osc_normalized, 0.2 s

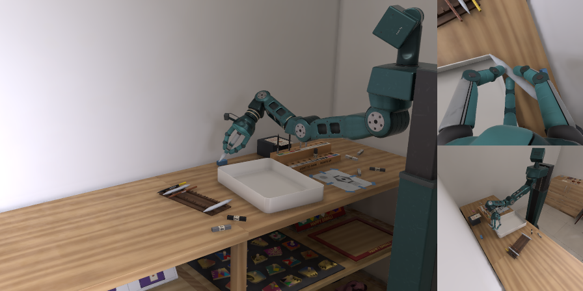R 706 159 126, 39 38 -84, 66 -75 -4, 17, tips 0 -20 153, 13 8 156, -13 7 155. Base. Camera -879 1284 747, 79 -54 -30, -56 -83 0

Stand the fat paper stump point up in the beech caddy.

[0.100, -0.317, 0.066, -0.097, -0.115, 0.027, 0.96, 0.000, 0.000, 0.000, 0.000, 0.000, 0.000, 0.000, 0.000, 0.000, 0.000, 0.000, 0.000]
